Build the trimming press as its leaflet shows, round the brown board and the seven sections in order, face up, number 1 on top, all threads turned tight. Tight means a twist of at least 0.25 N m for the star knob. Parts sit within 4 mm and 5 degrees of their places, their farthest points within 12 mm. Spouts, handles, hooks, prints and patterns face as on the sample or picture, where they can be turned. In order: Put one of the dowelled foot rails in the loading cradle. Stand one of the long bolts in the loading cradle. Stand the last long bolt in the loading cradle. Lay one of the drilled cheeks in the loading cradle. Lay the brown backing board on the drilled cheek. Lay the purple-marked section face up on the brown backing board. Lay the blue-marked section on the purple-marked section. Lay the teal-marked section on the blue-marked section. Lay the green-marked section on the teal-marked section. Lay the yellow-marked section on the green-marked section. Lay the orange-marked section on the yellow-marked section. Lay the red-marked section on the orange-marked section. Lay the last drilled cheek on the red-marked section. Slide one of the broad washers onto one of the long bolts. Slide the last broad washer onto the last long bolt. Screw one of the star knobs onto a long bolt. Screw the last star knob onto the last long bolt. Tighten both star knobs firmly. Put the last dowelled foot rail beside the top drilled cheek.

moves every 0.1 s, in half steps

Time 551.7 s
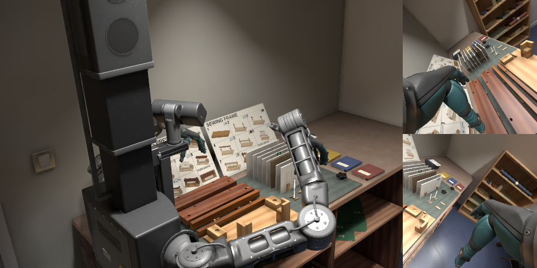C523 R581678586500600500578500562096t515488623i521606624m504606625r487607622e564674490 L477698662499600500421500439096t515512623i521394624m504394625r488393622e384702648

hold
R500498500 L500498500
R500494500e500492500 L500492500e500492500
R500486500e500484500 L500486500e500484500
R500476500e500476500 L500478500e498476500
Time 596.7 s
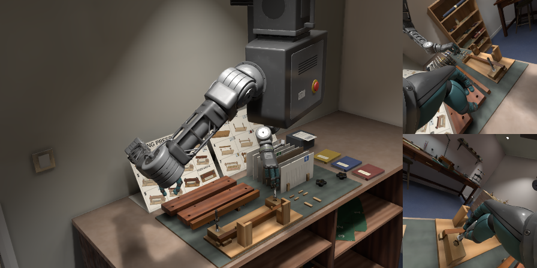C523 R563733653505595470500470405000t514539624i525554626m506548624r490542558e612641736 L456715618500600500404500471027t515475625i524433625m506432625r490460566e462646535

R498500498
R500500500
hold
hold
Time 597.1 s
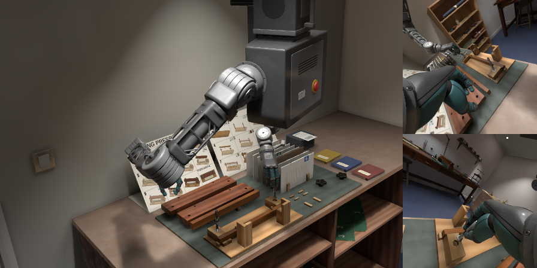C523 R563733653504595470499470405000t514539624i525554626m506548624r490542558e612641736 L456715618500600500404500471027t515475625i524433625m506432626r490460566e462646535

R500504504498506496500
R499508506497512490500
R499510506497516488500
R497510506497514488500
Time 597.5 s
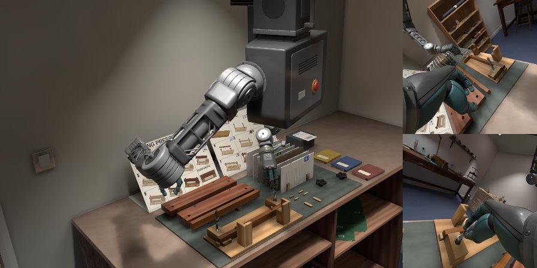C523 R563735654507595469491469405000t514539624i525554626m506548624r490542558e613641735 L456715618500600500404500471027t515475625i524433625m506432625r490460566e462646535

R498508504
R498508504
R500508502
R500508502
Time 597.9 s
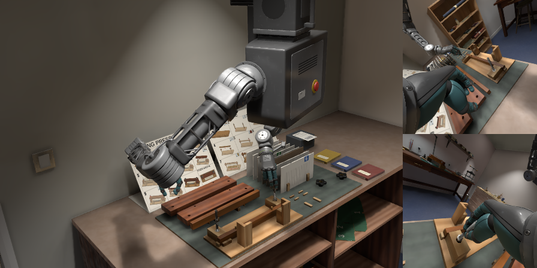C523 R562737655509594468487469406000t514539624i525554626m506548624r490542558e612642735 L456715618500600500404500471027t515475625i524433625m506432625r490460566e462646535

R500504504
R499502506502500500500
R502500502510500501500
R503500492520500502500
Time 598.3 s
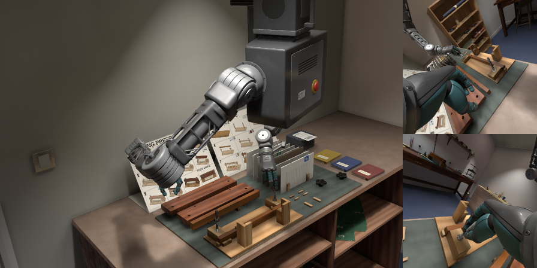C523 R563737655509596472487473405000t514539624i525554626m506548624r490542558e612642735 L456715618500600500404500471027t515475625i524433625m506432625r490460566e462646535

R504498480530500503500
R503498474534500504500
R501500474530500505500
R500506480524502505500
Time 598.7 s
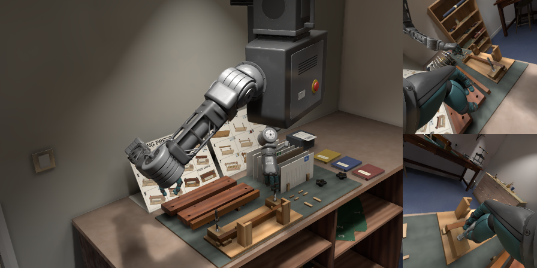C523 R563738652505600493488493401000t514539624i525554626m506548624r490542558e610642736 L456715618500600500404500471027t515475625i524433625m506432625r490460566e462646535

hold
R500502496506500501500
hold
hold
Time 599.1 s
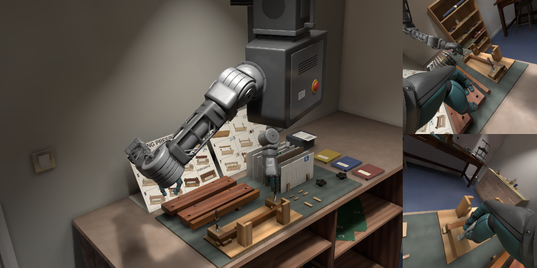C523 R563738651505600497487498401000t514539624i525554626m506548624r490542558e610644735 L456715618500600500404500471027t515475625i524433625m506432625r490460566e462646535

Rm500499500
Rt501502499i499499499m500504501r500500502
Rt501495500i500506500m500512502r500499505
Rt501490500i501511500m501516501r500498507
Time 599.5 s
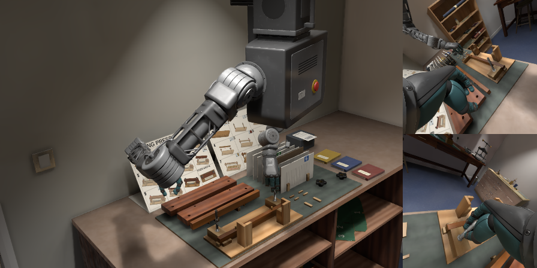C523 R563738651505600497487498401001t515538624i525556626m506551624r490541560e610644735 L456715618500600500404500471027t515475625i524433625m506432625r490460566e462646535

Rt500490500i499510499m500515501r500499505
Rm500510500r500500503
Ri499502500m500503500
Rr500500501
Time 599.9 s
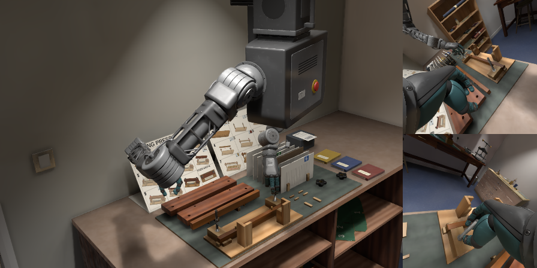C523 R563738651505600497487498401023t515529624i524566625m506566625r490540565e610644735 L456715618500600500404500471027t515475625i524433625m506432625r490460566e462646535

hold
hold
hold
hold
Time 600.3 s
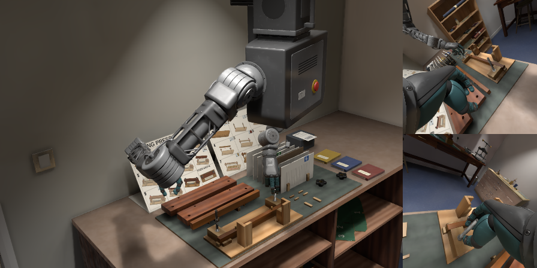C523 R563738651505600497487498401022t515528624i524566625m507566625r490540566e610644735 L456715618500600500404500471027t515475625i524433625m506432625r490460566e462646535

hold
hold
hold
hold
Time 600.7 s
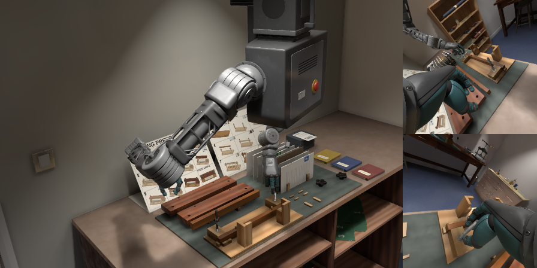C523 R563738651505600497487498401022t515528624i524566625m507566625r490540566e610644735 L456715618500600500404500471027t515475625i524433625m506432625r490460566e462646535

hold
hold
hold
hold
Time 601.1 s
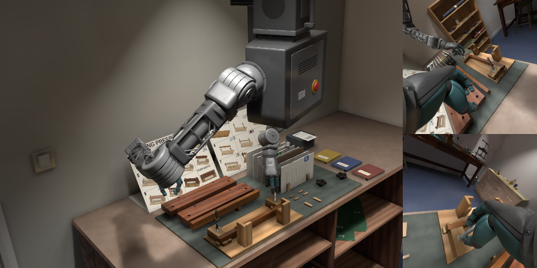C523 R563738651505600497487498401022t515528624i524566625m507566625r490540566e610644735 L456715618500600500404500471027t515475625i524433625m506432625r490460566e462646535

hold
hold
hold
hold
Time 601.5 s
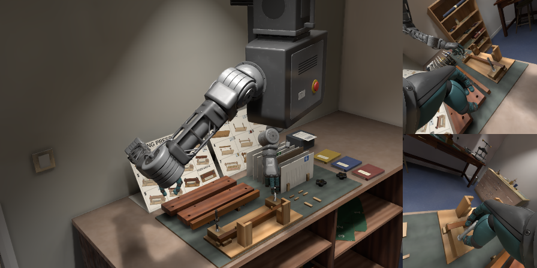C523 R563738651505600497487498401022t515528624i524566625m507566625r490540566e610644735 L456715618500600500404500471027t515475625i524433625m506432625r490460566e462646535

hold
hold
hold
hold
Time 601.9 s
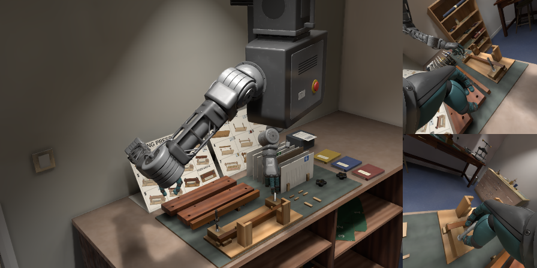C523 R563738651505600497487498401022t515528624i524566625m507566625r490540566e610644735 L456715618500600500404500471027t515475625i524433625m506432625r490460566e462646535

hold
hold
hold
R500474500 L503496510500482500500t500503500i500496500m500496500
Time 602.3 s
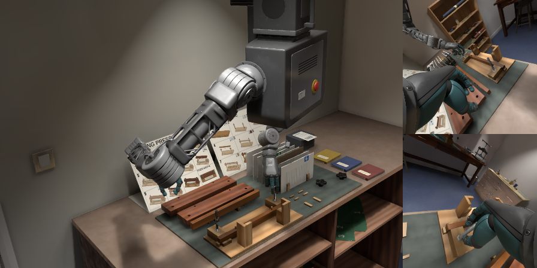C523 R563738651505600497487498401022t515528624i524566625m507566625r490540566e610644735 L456715618500600500405500470027t515475625i524433625m506432626r490460566e462646535

R500448500 L509494523500462500500t500515500i500484500m500484500
R502430500 L521502545500442500500t500527500i500473500m500473500
R498430504 L529516566502430500500i500477500m500477500
R484442516 L537528583502424500500t500514499
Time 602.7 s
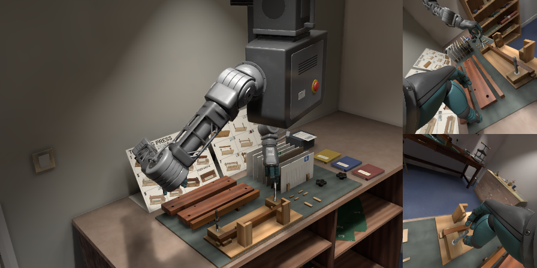C523 R562724651505600497487498401022t515528624i524566625m507566625r490540566e614638737 L461716628500600500425500433079t515500625i524406626m506406626r490460566e465647533

R466458534500498500500 L540534591502422500500
R448468569500496502500 L543538598500422500500
R440468600500494502500 L545542602502420500500
R446472625502496502500 L547546604502420502500
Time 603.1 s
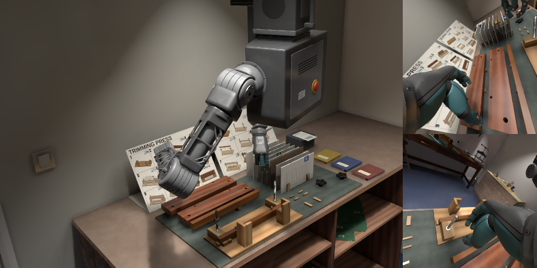C523 R552717667504600497490498401022t515528624i524566625m507566625r490540566e613632741 L469724648501600500472500404083t515502625i524404626m506404626r490460566e472658538

R459476632502496502500 L547550600502420502500e597588563
R474482638502496502500 L547552598502420502500
R484482639 L546554594502420500500
R494486640502496502500 L541552585500424502500
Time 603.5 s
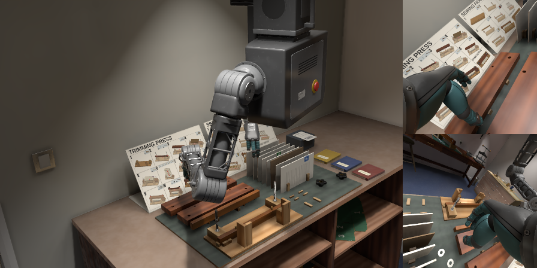C523 R547713695503600498492498400022t515528624i524566625m507566625r490540566e617622743 L478734667501600501527501404083t515502625i524404626m506404626r490460566e495674553

R504488641 L536550575498428502500e610538593
R514492641502496502500 L524540551500442502500e563516570
R518496639 L511528529500458504500e527506541
R525500636502496502500 L503516510500476502500e506502519
